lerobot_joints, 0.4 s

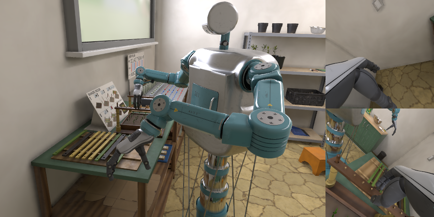R joints -33 51 51 97 96 -92 -75, 242 -531 1006, -1 -2 -100, 57 82 -2, 28, tips 15 25 125, 21 68 125, 4 68 125. L joints 70 49 -74 111 43 -75 63, 515 211 1052, 0 0 -100, -100 0 0, 96, tips 15 12 123, 21 -106 124, 4 -106 125. Torso joints 416. Base. Camera 677 797 1456, -39 -86 -32, -91 41 3
{"right_j1.pos": -33.2, "right_j2.pos": 51.4, "right_j3.pos": 51.2, "right_j4.pos": 96.9, "right_j5.pos": 95.5, "right_j6.pos": -91.8, "right_j7.pos": -75.0, "right_grip.pos": 29, "right_thumb_x.pos": 15.0, "right_thumb_y.pos": 25.5, "right_thumb_z.pos": 124.7, "right_index_x.pos": 21.4, "right_index_y.pos": 67.8, "right_index_z.pos": 125.4, "right_middle_x.pos": 4.1, "right_middle_y.pos": 68.3, "right_middle_z.pos": 125.3, "left_j1.pos": 70.2, "left_j2.pos": 49.3, "left_j3.pos": -74.1, "left_j4.pos": 110.9, "left_j5.pos": 43.1, "left_j6.pos": -74.9, "left_j7.pos": 62.6, "left_grip.pos": 100, "left_thumb_x.pos": 15.2, "left_thumb_y.pos": 12.0, "left_thumb_z.pos": 123.1, "left_index_x.pos": 21.2, "left_index_y.pos": -105.7, "left_index_z.pos": 124.2, "left_middle_x.pos": 4.1, "left_middle_y.pos": -106.2, "left_middle_z.pos": 125.3, "t1.pos": 415.5, "forward.pos": 0.0, "left.pos": 0.0, "turn_left.pos": 0.0}

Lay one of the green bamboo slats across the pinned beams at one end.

{"right_j1.pos": -34.9, "right_j2.pos": 50.7, "right_j3.pos": 64.0, "right_j4.pos": 113.7, "right_j5.pos": 96.3, "right_j6.pos": -94.4, "right_j7.pos": -48.2, "right_grip.pos": 29, "right_thumb_x.pos": 15.2, "right_thumb_y.pos": 24.7, "right_thumb_z.pos": 125.2, "right_index_x.pos": 21.4, "right_index_y.pos": 67.5, "right_index_z.pos": 125.4, "right_middle_x.pos": 3.9, "right_middle_y.pos": 68.3, "right_middle_z.pos": 125.8, "left_j1.pos": 70.2, "left_j2.pos": 49.3, "left_j3.pos": -74.1, "left_j4.pos": 110.9, "left_j5.pos": 43.1, "left_j6.pos": -74.9, "left_j7.pos": 62.6, "left_grip.pos": 100, "left_thumb_x.pos": 15.2, "left_thumb_y.pos": 12.0, "left_thumb_z.pos": 123.1, "left_index_x.pos": 21.2, "left_index_y.pos": -105.7, "left_index_z.pos": 124.2, "left_middle_x.pos": 4.1, "left_middle_y.pos": -106.2, "left_middle_z.pos": 125.3, "t1.pos": 415.5, "forward.pos": 0.0, "left.pos": -0.1, "turn_left.pos": 0.0}
